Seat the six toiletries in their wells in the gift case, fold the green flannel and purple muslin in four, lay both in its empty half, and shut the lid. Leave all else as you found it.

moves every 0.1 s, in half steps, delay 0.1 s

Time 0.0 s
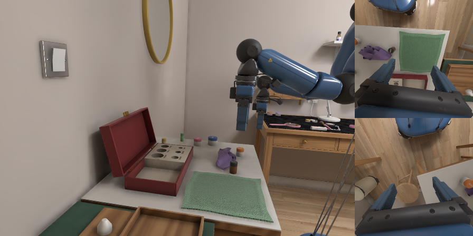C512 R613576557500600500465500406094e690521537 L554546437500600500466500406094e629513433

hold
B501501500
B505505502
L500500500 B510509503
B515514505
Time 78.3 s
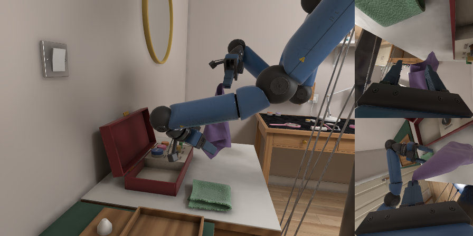C512 R546516471471564429525577559001e628523498 L528570451566555551439500579060e562509403

hold
hold
hold
hold
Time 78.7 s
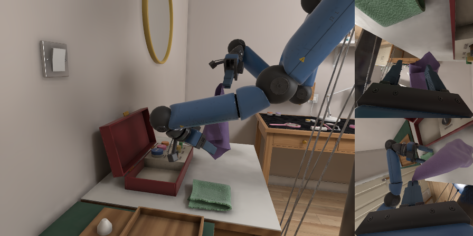C512 R546516471471564429525577559001e628523498 L528570451566555551439500579060e562509403

hold
hold
hold
hold
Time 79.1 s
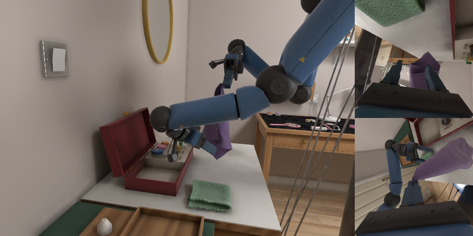C512 R546516471471564429525577559001e628523498 L528570451566555551439500579060e562509403

hold
hold
hold
hold
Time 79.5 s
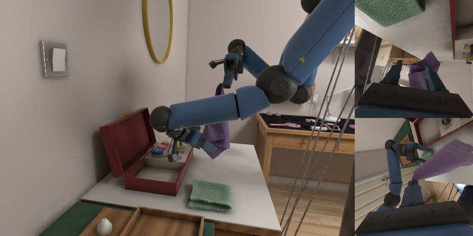C512 R546516471471564429525577559001e628523498 L528570451566555551439500579060e562509403

hold
hold
hold
hold
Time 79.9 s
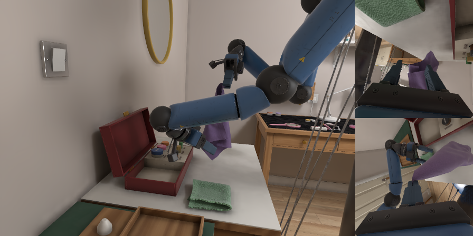C512 R546516471471564429525577559001e628523498 L528570451566555551439500579060e562509403

hold
hold
hold
hold
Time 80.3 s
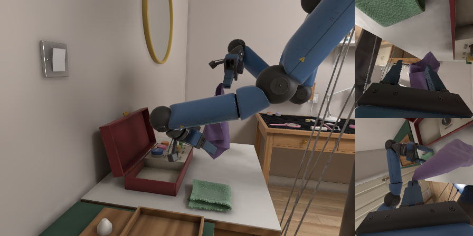C512 R546516471471564429525577559001e628523498 L528570451566555551439500579060e562509403

hold
hold
hold
hold
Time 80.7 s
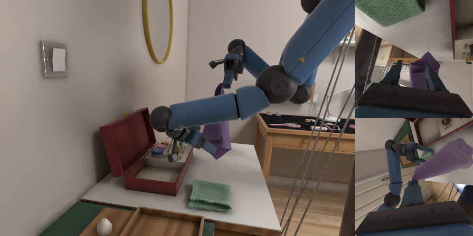C512 R546516471471564429525577559001e628523498 L528570451566555551439500579060e562509403

hold
hold
hold
hold
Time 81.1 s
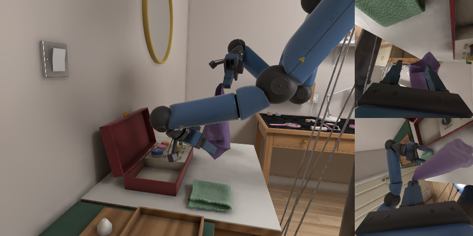C512 R546516471471564429525577559001e628523498 L528570451566555551439500579060e562509403

hold
hold
hold
hold
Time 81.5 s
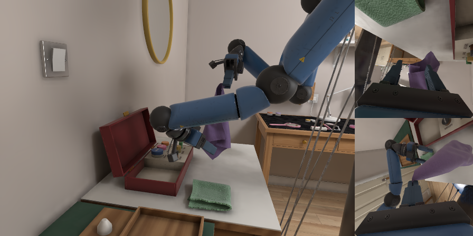C512 R546516471471564429525577559001e628523498 L528570451566555551439500579060e562509403

hold
hold
R496500499500516500500 L497496495502488498500
R492500500500532500500 L492490488505472497500
R492500500502542500500 L493488486507460495500
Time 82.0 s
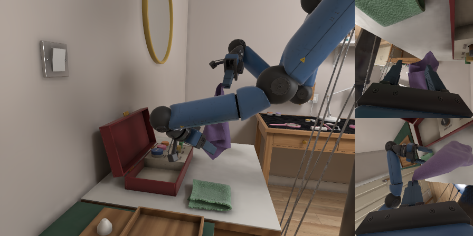C512 R545517471467564430528577558001e629523497 L528570450564555554436500577060e563510402

R490498500502550500500 L494486489509456496500
R489498502500552500500 L495484493511454496500
R489500504500552500500 L498484502511452496500
R489500506500552500500 L502486511509452496500
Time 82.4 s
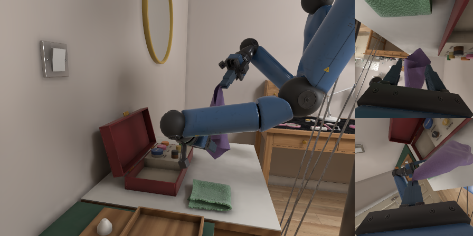C512 R543517471446565447547576545001e641523496 L526567448545549575415498552060e576517395

R489500506500550502500 L504486517509454494500
R487500503500550500500 L507484524511454494500
R489498504500550500500 L511484527511456496500
R491498504502542500500 L511486527509464498500
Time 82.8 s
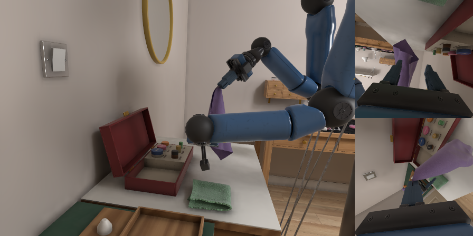C512 R540517472429565471560576524001e648522499 L527564452516542589402499518060e595522392

R493500503502532500500 L510490522507474497500
R496500501500518500500 L505496513502486498500
hold
R498500502 L500500500
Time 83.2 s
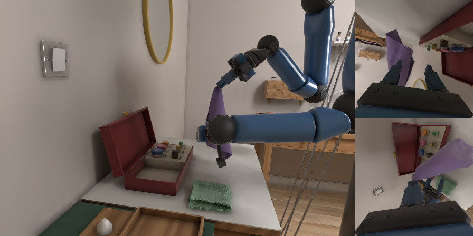C512 R539516472424564490564576509001e646522501 L529561456498538593400500498060e608523392

hold
hold
hold
hold
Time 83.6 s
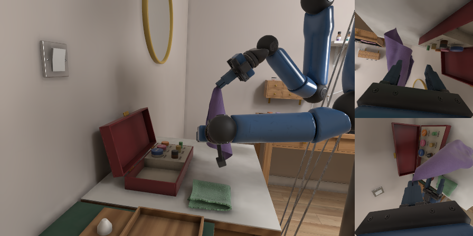C512 R538517473424565490564576509001e646522501 L529561456498538593400500498060e608523392

L502500498
hold
hold
hold
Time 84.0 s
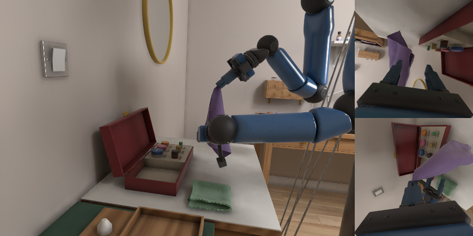C512 R538517473424565490564576509001e646522501 L529562456498538593400500498060e608523391

hold
hold
hold
hold
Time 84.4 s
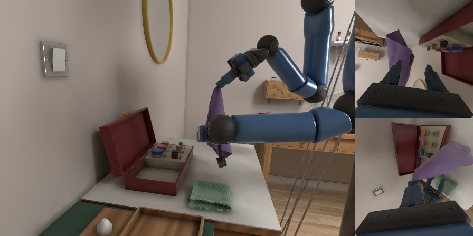C512 R538517473424565490564576509001e646522501 L529562456498538593400500498060e608523392

hold
hold
hold
hold
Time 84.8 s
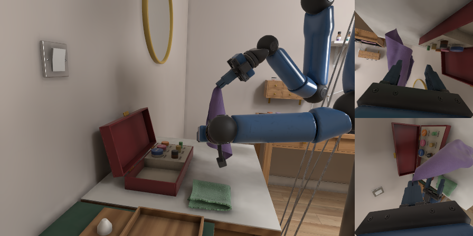C512 R538517473424565490564576509001e646522501 L529562456498538593400500498060e608523392

hold
hold
hold
hold
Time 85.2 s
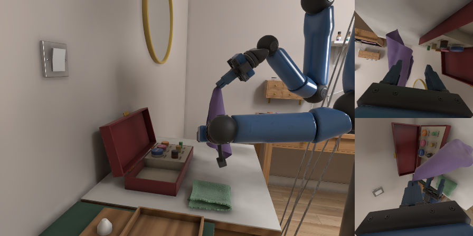C512 R538517473424565490564576509001e646522501 L529562456498538593400500498060e608523392

hold
hold
hold
hold
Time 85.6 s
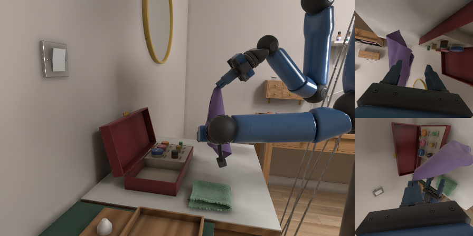C512 R538517473424565490564576509001e646522501 L529562456498538593400500498060e608523392

hold
L500500502500500500470
L496506509500506500500
L492510519500514500500
